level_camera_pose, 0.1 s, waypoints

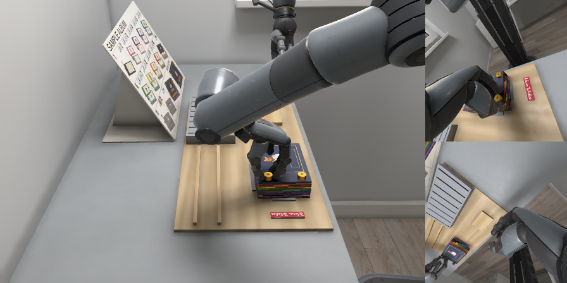R 188 433 1132, -1 26 -97, 1 97 26, 15, tips 17 31 124, 25 63 125, 6 62 125, -13 40 66. L 108 512 702, 0 100 -1, -91 0 -41, 18, tips 16 -29 123, 25 -63 124, 6 -63 124, -13 -42 57. Base. Camera 582, -1 53 85, 100 1 0
R547608533499526403501597526015t500500500i500500500m500500500r500500500 L527628426500600499409500459018t500500500i500500500m500500500r500500500 B500500500

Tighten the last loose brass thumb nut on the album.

R547608533499526403501597526016 L527628425500600500434500425020i500497500r500501505
